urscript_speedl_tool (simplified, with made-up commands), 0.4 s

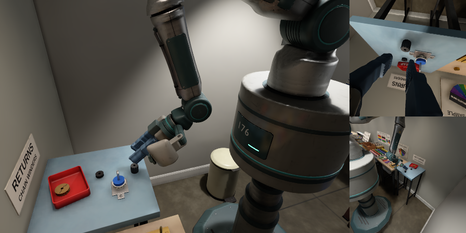R -110 424 493, -72 69 -11, 14 -1 -99, 37. Base. Camera 496, 2 49 87, 100 -3 0

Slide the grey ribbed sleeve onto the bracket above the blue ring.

speedl(in_tool([0.004, -0.001, 0.012, 0.00, 0.00, 0.00]), a=5)
rq_move(149)
set_base([0.000, 0.000, 0.000])
